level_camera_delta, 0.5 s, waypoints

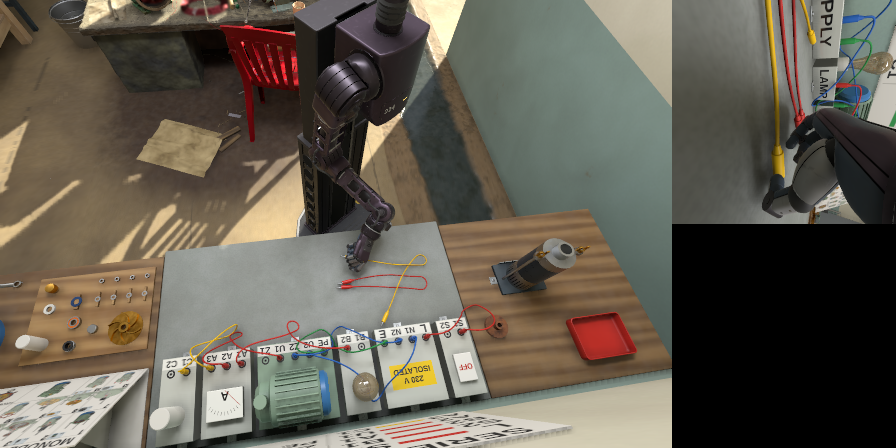R 74 1021 391, -68 73 -4, 7 1 -100, 20, tips 13 16 90, 14 63 91, 5 36 62, -9 34 54, -18 32 49. Base. Camera 1026, 3 89 46, 100 -3 0

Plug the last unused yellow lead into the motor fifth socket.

R500463500500500500501t500499500i500500500m500500499r500500500l500501501 B500500500
